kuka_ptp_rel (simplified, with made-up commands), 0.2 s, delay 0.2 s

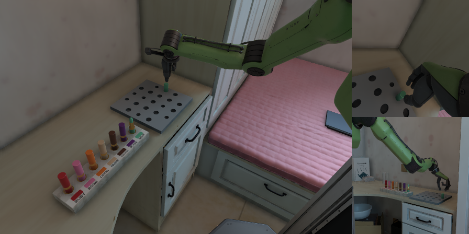R joints 16 37 74 -83 76, 474 -542 92, 0 0 -100, 10 -100 0, 24, tips 15 27 124, 24 66 125, 6 67 125, -10 40 66. Torso joints 767. Camera 370 276 601, 5 -74 -67, -99 -12 6

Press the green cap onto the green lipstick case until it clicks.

PTP_REL {A1 -0.82, A2 -0.61, A3 -2.39, A4 5.24, A5 -2.51}
GRIP(15.8)
SET_thumb({thumb_x -0.2, thumb_y 2.9, thumb_z -0.1})
SET_index({index_x 0.0, index_y -2.0, index_z 0.0})
SET_middle({middle_x 0.0, middle_y -2.5, middle_z 0.0})
